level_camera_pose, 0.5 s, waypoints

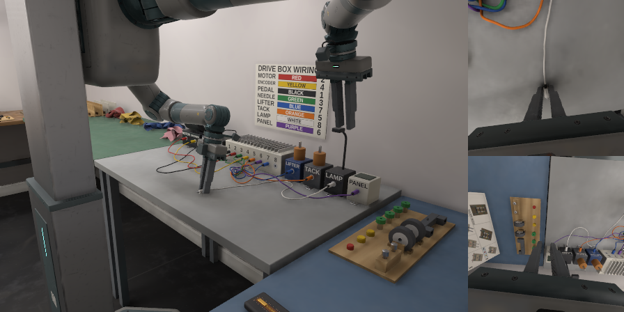R 287 164 867, 18 97 14, -60 0 80, 22. L -102 446 1114, -18 98 -12, 56 0 -83, 17. Base. Camera 460, 0 28 96, 100 0 0
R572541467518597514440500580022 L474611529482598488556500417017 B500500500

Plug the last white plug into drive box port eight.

L476606529482597487555500417000
